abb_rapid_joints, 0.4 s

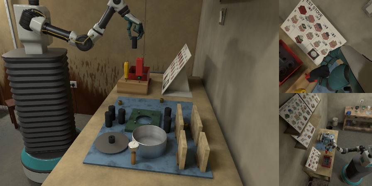R joints 66 10 83 7 -110 1, 620 -305 342, -1 0 -100, 100 -6 -1, 25, tips 15 26 125, 24 66 126, 6 66 125, -10 43 56, -22 42 51. Torso joints 349. Base. Camera 431 -1493 505, 17 90 -40, 98 -18 3
MoveAbsJ [65.9,9.7,82.6,6.9,-109.9,0.6], vmax, fine, tool0;
g_MoveTo 25.4;
Set_thumb [15.4,25.7,124.7];
Set_index [23.7,65.9,125.5];
Set_middle [6.2,66.2,125.2];
Set_ring [-10.1,42.9,56.1];
Set_little [-22.0,41.8,51.0];
Set_torso [348.8];
Set_base [0.0,0.0,0.0];

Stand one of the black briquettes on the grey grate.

MoveAbsJ [70.7,-0.9,70.0,1.8,-101.5,-2.7], vmax, fine, tool0;
g_MoveTo 10.4;
Set_thumb [16.0,36.2,122.2];
Set_index [22.8,60.8,124.7];
Set_middle [6.1,62.5,123.5];
Set_ring [-10.2,43.1,56.1];
Set_little [-21.5,41.4,51.3];
Set_base [-0.1,0.1,0.0];
